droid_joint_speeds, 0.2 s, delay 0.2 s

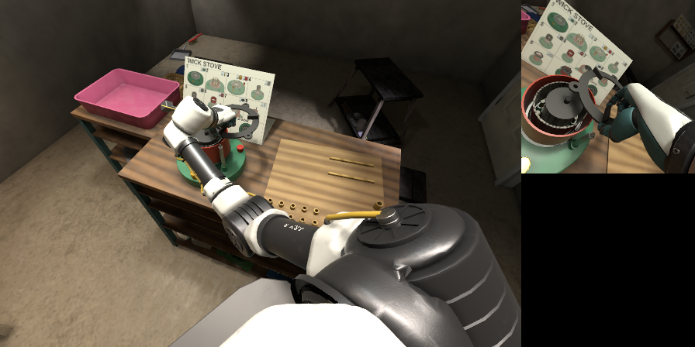R joints 37 -2 66 -43 -79 62, 610 -330 231, 10 -15 -98, 46 -87 18, 21, tips 16 24 124, 15 75 125, 6 45 63, -10 43 56, -22 42 51. Torso joints 459. Base. Head -39 52. Camera 52 -51 775, 48 -39 -79, -62 -78 0

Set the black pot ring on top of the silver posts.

[0.29, -0.25, -0.60, -0.30, 0.10, 0.32, 0.95, 0.000, 0.000, 0.000, 0.000, 0.000, 0.000, 0.000, 0.000, 0.000, 0.000, 0.000, 0.000, 0.000, 0.000, 0.000, 0.000, 0.000, 0.000, 0.00, 0.00, 0.00]
